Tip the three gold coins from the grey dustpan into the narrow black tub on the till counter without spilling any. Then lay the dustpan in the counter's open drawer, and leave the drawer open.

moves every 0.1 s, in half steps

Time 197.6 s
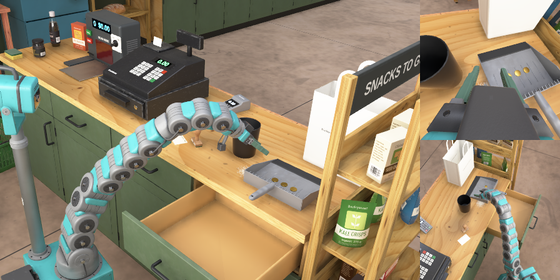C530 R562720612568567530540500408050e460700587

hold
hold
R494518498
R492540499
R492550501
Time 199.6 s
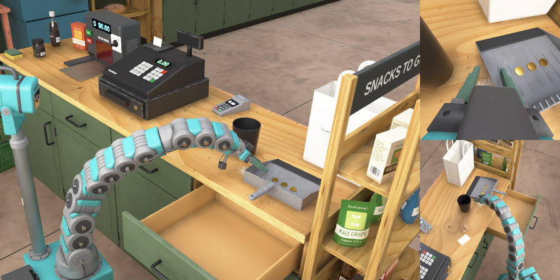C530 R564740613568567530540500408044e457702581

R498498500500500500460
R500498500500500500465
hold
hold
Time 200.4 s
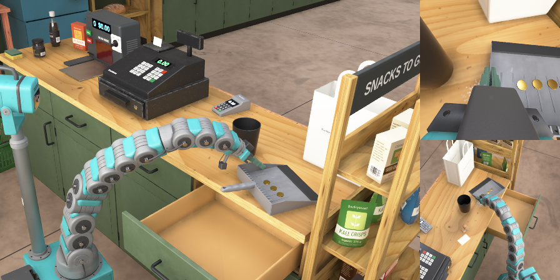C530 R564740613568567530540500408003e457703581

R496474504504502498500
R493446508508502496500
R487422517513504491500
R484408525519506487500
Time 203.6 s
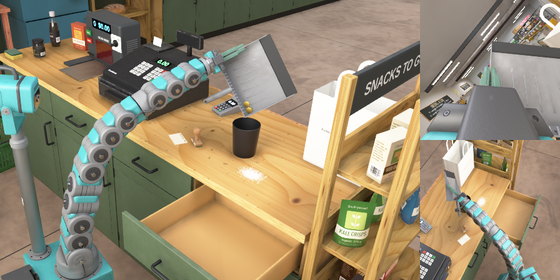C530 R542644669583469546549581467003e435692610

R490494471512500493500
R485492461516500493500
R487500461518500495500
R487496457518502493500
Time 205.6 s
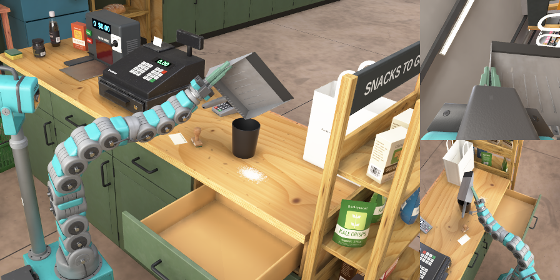C530 R528646632572433517566574513003e424696590

hold
hold
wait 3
R500496496
hold
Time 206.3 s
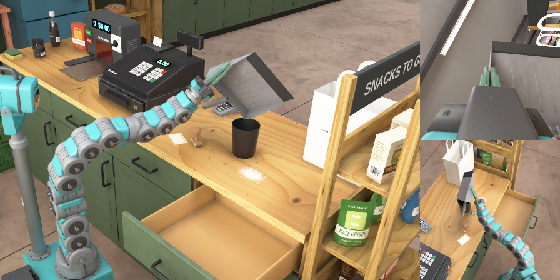C530 R528646632572432517566574513003e425697590

R500496496
hold
R500496498502500498500
hold
R495494488496502500500
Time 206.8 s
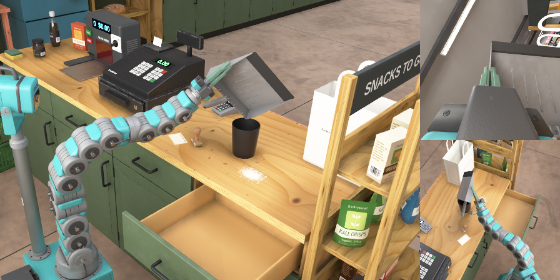C530 R528646632572432516567573513003e425697590

R490486473490506501500
R483478455482508503500
R482480443476512508500
R480490439471512510500
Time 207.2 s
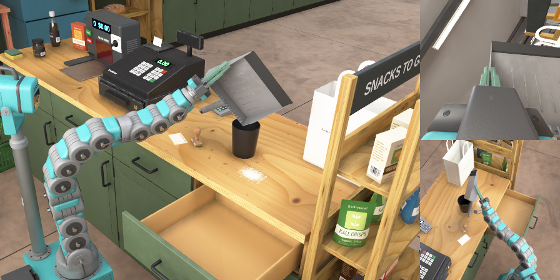C530 R525643624576438521563577499003e417694583

R482504443469512512500
R491524450469512514500
R493540458469510516500
R496550462471508518500
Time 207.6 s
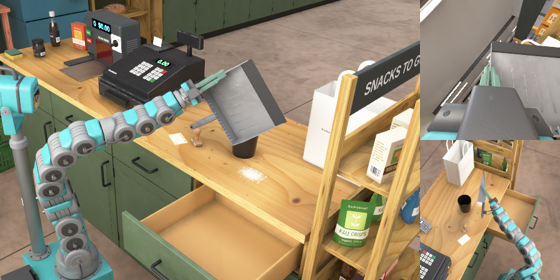C530 R522649613584454527553581474003e407692572

R498558464471508520500
R500566466469508520500
R498566466469506520500
R498566464469506520500
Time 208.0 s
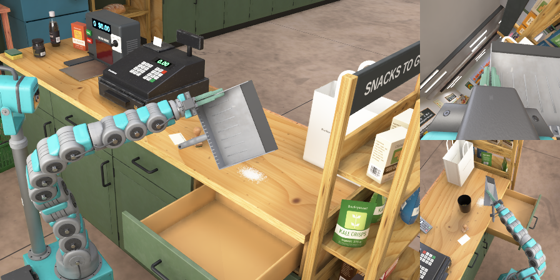C530 R522663605592475531538580453003e401693564

R496570464469506518500
R496574466469504520500
R496576464469504522500
R496574462467506520500
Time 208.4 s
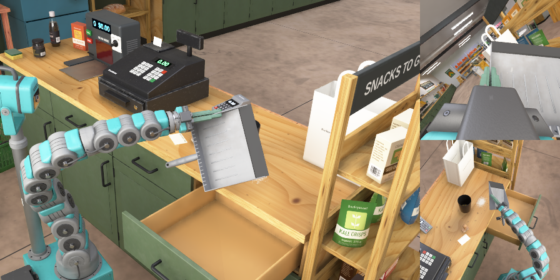C530 R520680597595497530523572434003e397695558

R496574462467506520500
R494572462469504522500
R494570462469504520500
R492570462469502520500
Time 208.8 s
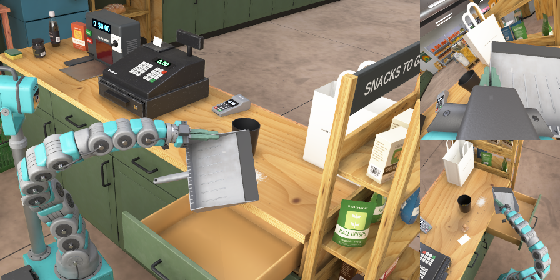C530 R519696588595518525511557418003e394695556

R492568462471502520500
R491566460471504520500e502500494
R490566463471504522500
R490564463471502520500
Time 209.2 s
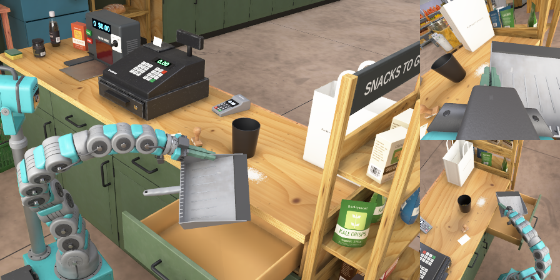C530 R516711579591537517501540408003e394696554

R487566461471502520500
R487564461471502520500
R485564461471502522500
R485564461471500522500
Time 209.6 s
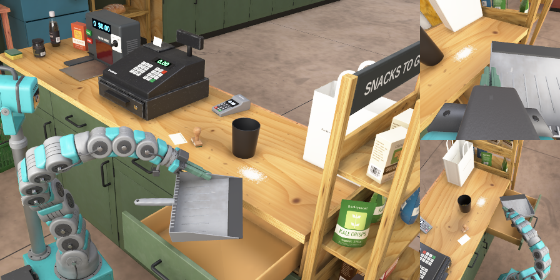C530 R513726571584553507496520402003e395696554

R486564463471500522500
R490566469469500522500
R497564478469498522500
R505564490471496520500
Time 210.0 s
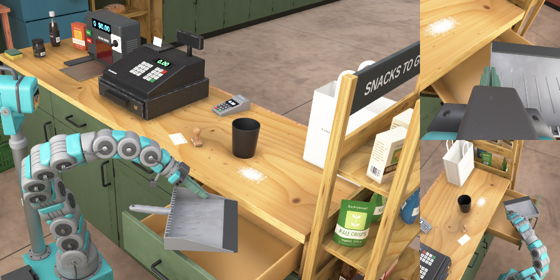C530 R511741564575566495496498400003e399696557

R516562503475494518500
R525558518479492513500
R534552532483492509500
R541548540488492503500
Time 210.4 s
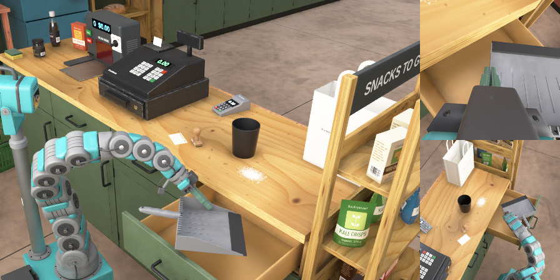C530 R516754567568572488502482402003e409696564

R545546541498492498500
R542548535506496494500
R540554526511502491500
R533560516515506491500
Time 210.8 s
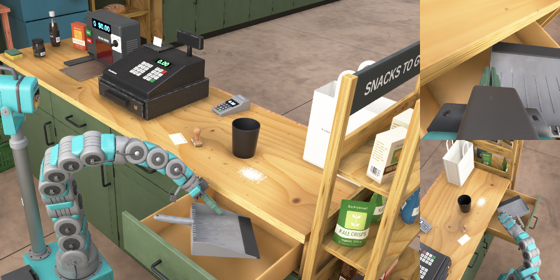C530 R526766575570571493504485401003e419699569

R526566504517510491500
R520564499517512491500
R514558495514512493500
R508550496510510495500
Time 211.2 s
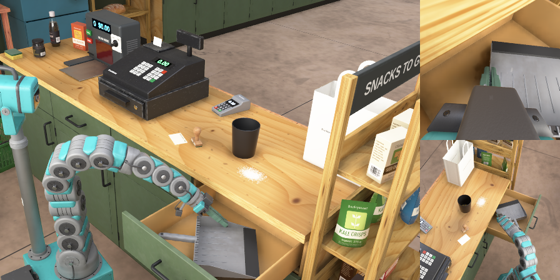C530 R531781575574567496497498400003e426704573

R504536496506508498500
R500524496
hold
hold
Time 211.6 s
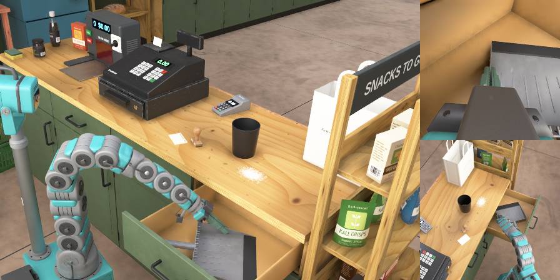C530 R532787575574567495493500400003e429706576

hold
R500500500500500500525
hold
hold
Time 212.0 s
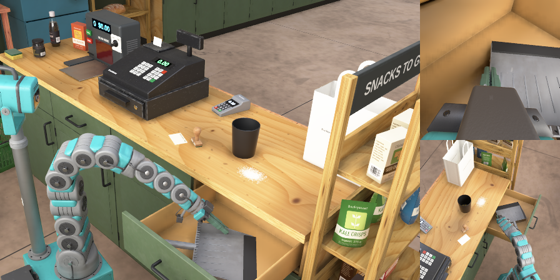C530 R532787575574567495493500400003e429706577

hold
hold
hold
hold
